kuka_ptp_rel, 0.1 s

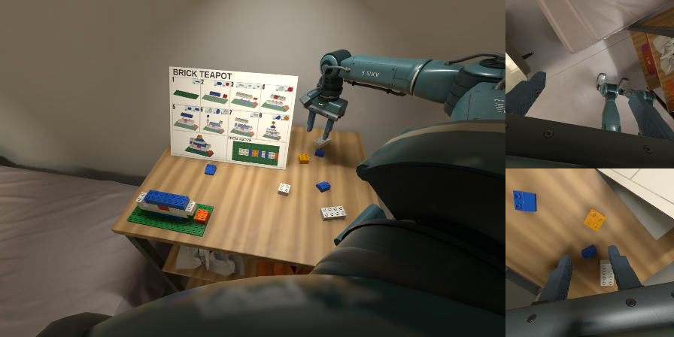R joints 83 82 -94 78 -88 80 -102, 404 -574 125, 0 0 -100, 99 13 0, 48. L joints 119 64 -107 96 103 -97 31, 452 363 297, 0 0 -100, 0 -100 0, 110. Torso joints 399. Base. Head -39 46. Camera 92 -51 548, 54 -44 -72, -63 -78 0

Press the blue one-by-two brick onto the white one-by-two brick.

R: PTP_REL {A1 -2.14, A2 -1.11, A3 -0.68, A4 -3.12, A5 1.14, A6 -2.53, A7 -6.55}
